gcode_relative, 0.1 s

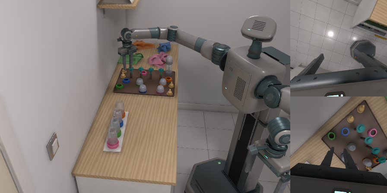R 538 -681 177, 1 1 -100, -97 -26 -1, 39. L 405 546 292, 0 0 -100, 0 -100 0, 128. Base. Camera 1032 979 1111, -29 -77 -57, -94 35 1

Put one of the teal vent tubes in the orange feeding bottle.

T1 G91 G1 X-12.3 Y-24.9 Z-4.5
